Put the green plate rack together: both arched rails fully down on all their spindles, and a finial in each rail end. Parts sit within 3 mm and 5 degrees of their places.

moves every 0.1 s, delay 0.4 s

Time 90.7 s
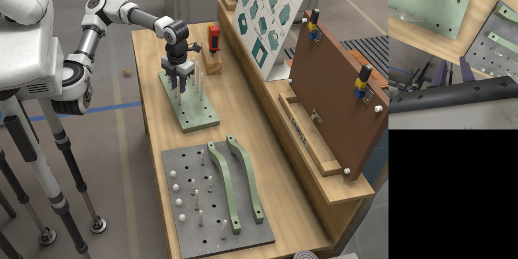C546 R486712498500600500577500436029e422664556

R510510444e552512472
R510511445e548506467
R510510445e541496463
R510510445e539497460
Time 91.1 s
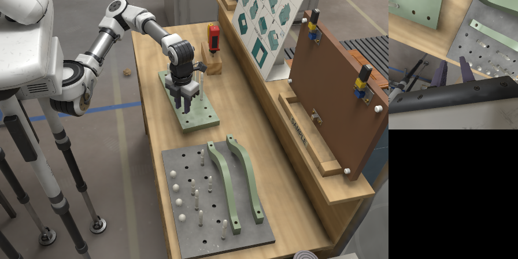C546 R490716476500600500577500437029e442665548

R510511445e537498457
R510512445e538509457
R509513445e538519455
R509515445
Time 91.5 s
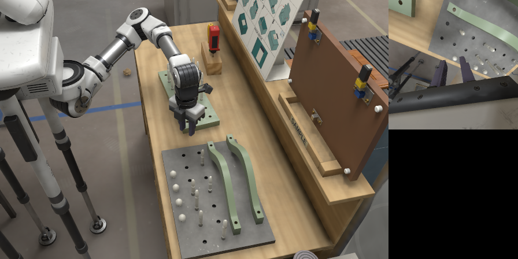C546 R494720453500600500577500437029e460666533

R509517447
R508518451500501500500
R506519464
R504519479
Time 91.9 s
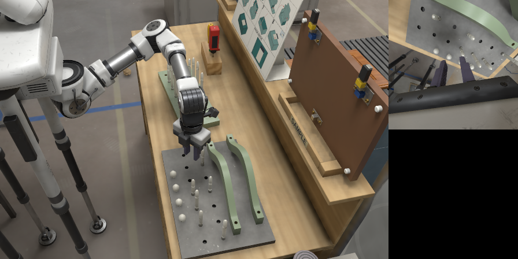C546 R498725431499600499577500436029e475671515

R502512492
hold
R500500500
hold
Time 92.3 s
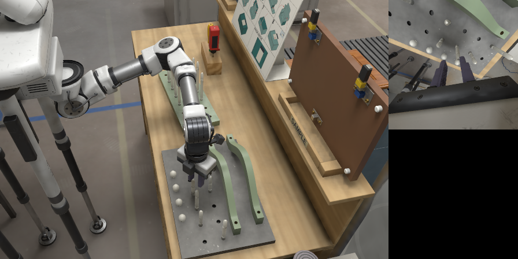C546 R502733414499600500577501436029e482675500

hold
R500510500
R500520500
R500526500
R500522500
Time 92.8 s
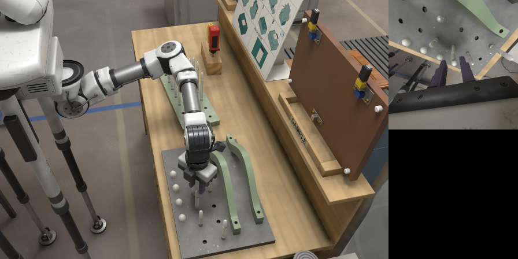C546 R502735413499600499577500436029e482675500

R500514500
hold
hold
R500499501499500500471
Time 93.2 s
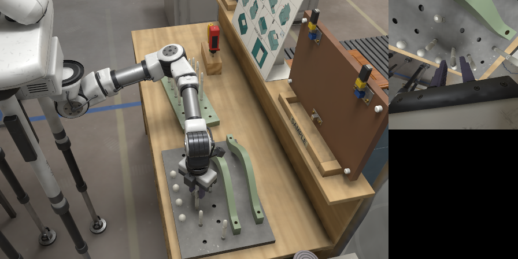C546 R502743413499600499577500436029e483679500

hold
R500500500500500500500
hold
hold
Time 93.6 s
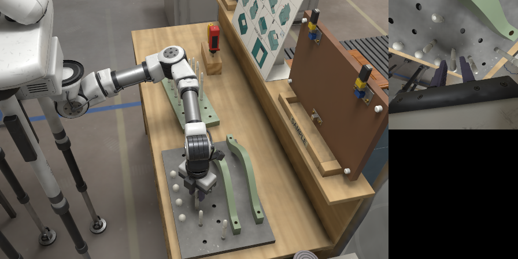C546 R502744413499600499577500436029e483680500

hold
hold
hold
R501488500
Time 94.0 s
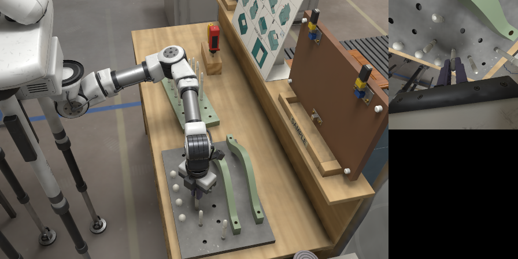C546 R502744413499600499577500436011e483680500

R501474501
R501458504
R501450508
R502446517
R503449526
R504457537500499500500
R505466545
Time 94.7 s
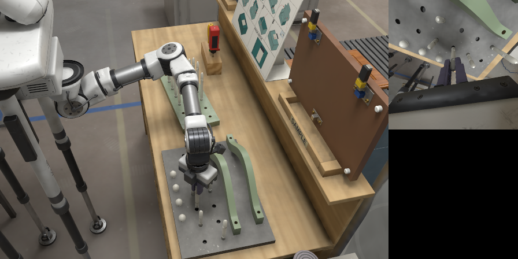C546 R502735413499600499577500436011e482676501

R505476552
R505484555
R505492557
R505497558
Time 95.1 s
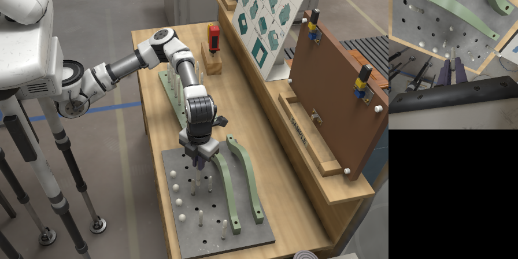C546 R503714425500600498577499436011e474666512

R505501558
R505504558
R505507558
R505510557
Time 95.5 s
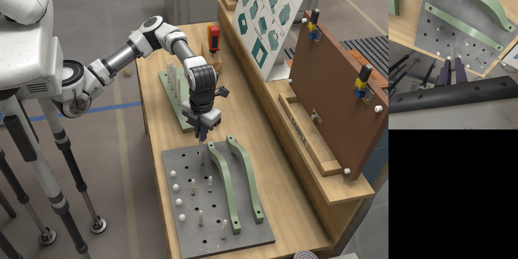C546 R505708445500600498577499436011e467666525

R505511557
R504513557e469507525
R504514557e468500521
R504514556e470503519
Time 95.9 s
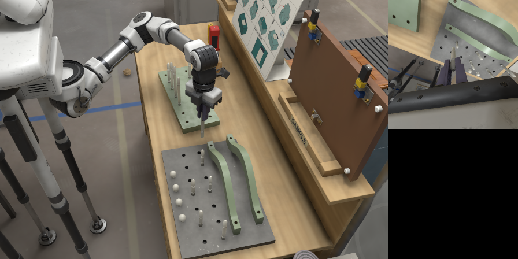C546 R507709468500600498577499436011e456670540

R505514556e474509517
R505515557
R505516556
R504516555
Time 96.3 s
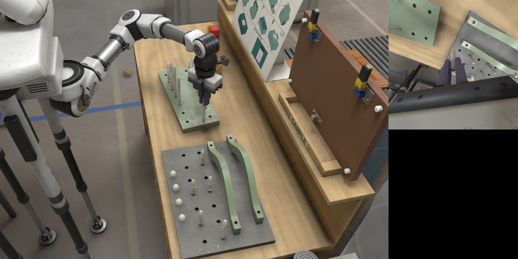C546 R508714491500600499577499436011e443674550

R504519554
R504521550
R503523536
R502521521
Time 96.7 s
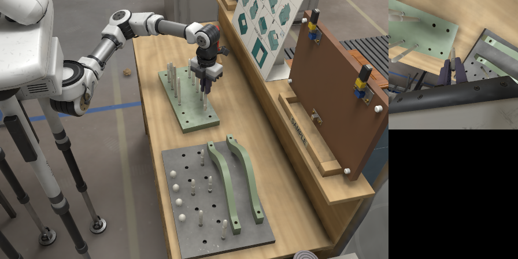C546 R510720514500600498577499436011e433678557

R501514508
hold
hold
hold
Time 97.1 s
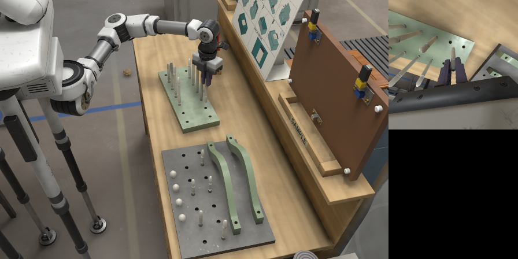C546 R512728533501600498577498436011e427684560

hold
R500508500
R500516500
R500520500
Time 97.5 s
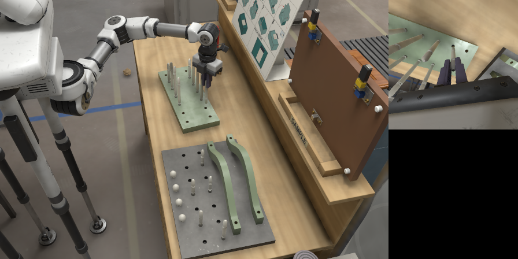C546 R512732535501600499577499436011e427686561

R500518500
R499516500
R499516500500501500500
R500519500
R500524500
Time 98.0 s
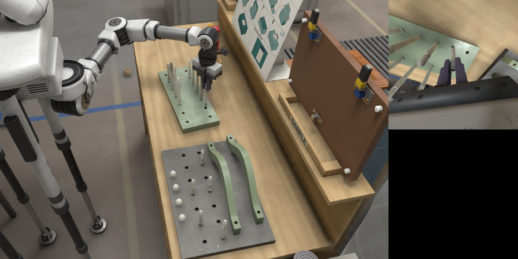C546 R512737535501600499577499437011e427689561

R500518500
hold
R500505500
R500502500
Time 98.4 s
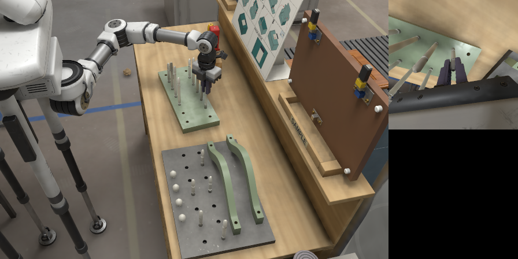C546 R512741535502600499577498436011e426690561

R500501500
hold
hold
R500501500500500501518
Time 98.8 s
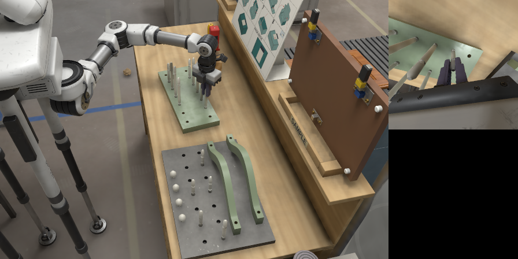C546 R512743535502600499577498436011e426691562

hold
hold
hold
hold
hold
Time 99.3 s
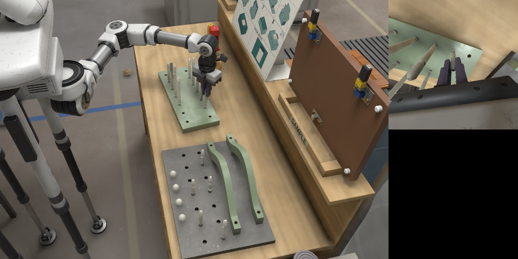C546 R512743535501600499577499436011e426691562

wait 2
R500487500
R500474499
R501469493
R502474483
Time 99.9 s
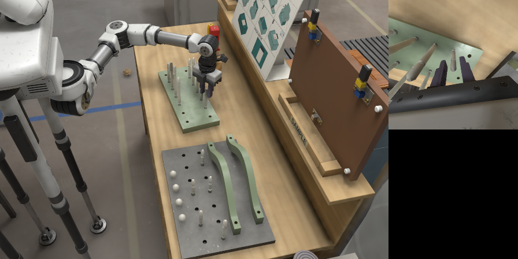C546 R512743535500600499577499436029e427691561

R503481466
R504487451
R504492443
R504494441
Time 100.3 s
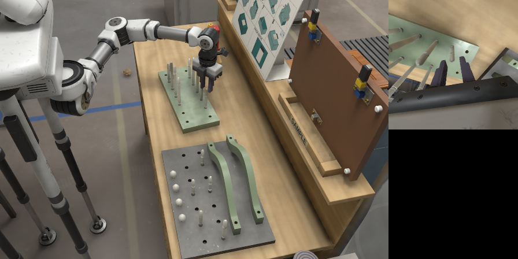C546 R512733532500600499577499436029e428686560

R504497441
R505497441
R504498440
R504498441
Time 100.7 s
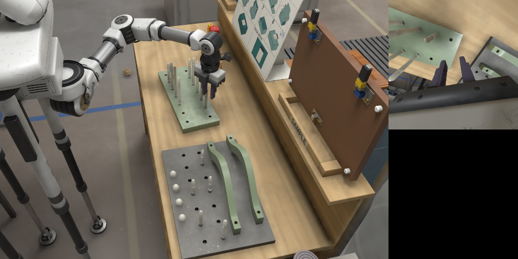C546 R514729514500600499577499436029e434683557

R504499441
R504499441
R504500440
R504500441
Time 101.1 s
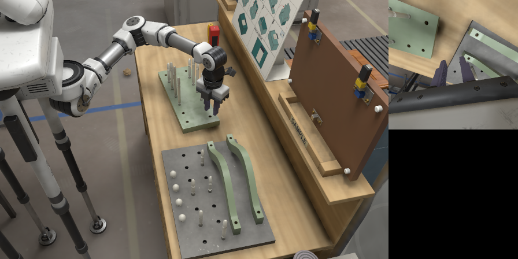C546 R515728490500600499577500436029e447680550

R504500441
R504500441
R504500441
R504501441
